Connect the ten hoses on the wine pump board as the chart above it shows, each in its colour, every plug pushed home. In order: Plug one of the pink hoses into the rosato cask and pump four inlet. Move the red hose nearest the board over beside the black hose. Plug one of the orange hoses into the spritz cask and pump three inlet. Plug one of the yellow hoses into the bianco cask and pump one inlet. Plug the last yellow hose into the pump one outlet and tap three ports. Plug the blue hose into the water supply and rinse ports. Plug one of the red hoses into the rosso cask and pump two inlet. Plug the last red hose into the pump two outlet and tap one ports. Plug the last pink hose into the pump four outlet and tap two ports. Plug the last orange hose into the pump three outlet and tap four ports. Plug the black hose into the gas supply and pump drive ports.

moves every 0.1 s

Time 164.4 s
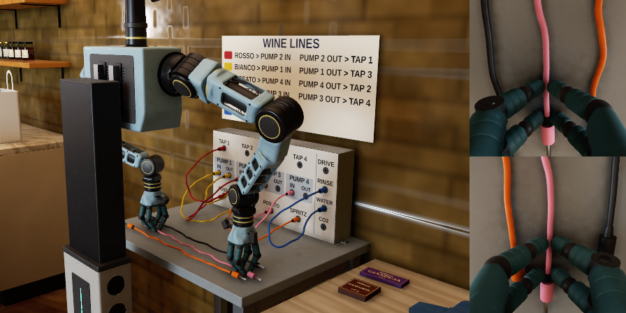C512 R506663617500600500576500565001t518494633i519511633m481510631r481489631e527548574 L429663707501600500423500436002t518507633i519489633m481489631r481510631e363576731

Rt500514493i500481490m500481492r500517493 Lt500486493i500520490m500519492r500482493
Rt500514493i500480490r500517492 Lt500486493r500483492
Rr500517492 Lr500483492
hold
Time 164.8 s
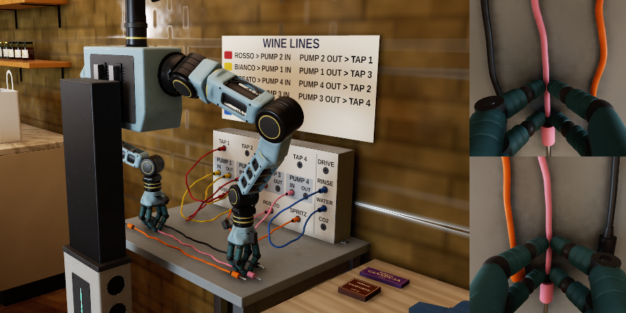C512 R506663617500600500576500565000t518494632i519510632m481509631r481491631e527548574 L429663707501600500423500436001t518507632i519490632m481491631r481509631e363576730

hold
R500494500 L500494500
R500486501 L501486500
R500475503500497500500t500512494i500483492m500484493r500515494 L503475500500503500500t500487494i500517492m500516493r500485493
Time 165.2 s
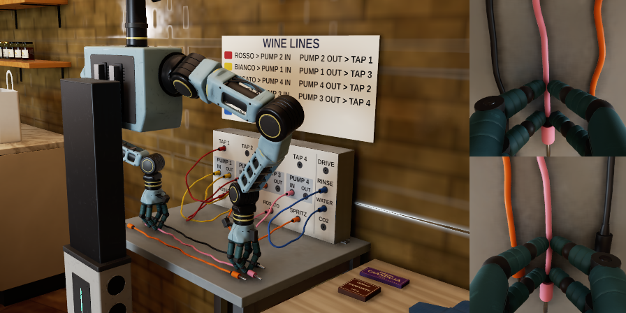C512 R506660618500600500576500565000t518494632i519510632m481509631r481490631e526547574 L429660707500600500423500436001t518507632i519490632m481491631r481509631e363576731

R500467507500493500500t500509496i500488495m500489496r500510496 L506467500500506500500t500491496i500512495m500511496r500490496
R502462511500487500500m500490496r500509496 L511462501500512500500m500510496r500491496
R503461516500482500500t500510495i500487494m500488495r500511495 L516462503500517500500t500490495i500513494m500511495r500489495
R505463519500478500500t500511495i500485493m500487494r500513495 L520463504500521500500t500489495i500515494m500513494r500487495
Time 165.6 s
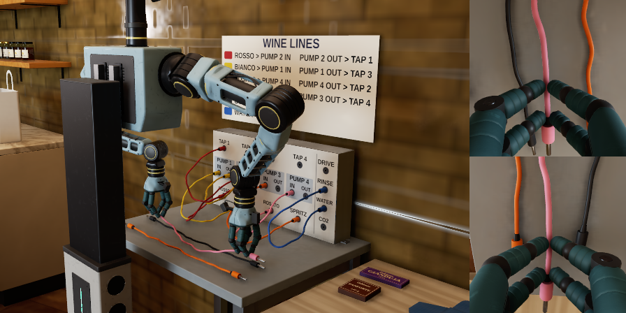C512 R507648621500600500566500575001t518494632i519510632m481509632r481490631e526541570 L433648708501600500415501447001t518507632i519490632m481491632r481510631e364574734

R505465521500476500500t500512494i500483492m500485493r500514494 L522464504500522500500t500488494i500517492m500515493r500486493
R506467521500476500500t500513494i500482491m500483492r500516493 L522465504500523500500t500487493i500518491m500516492r500484492
R507468522500476500500t500514493i500480490m500482491r500517491 L522466504500522500500t500486493i500520490m500518491r500483492
R507470522500476500500 L522467505500522500500
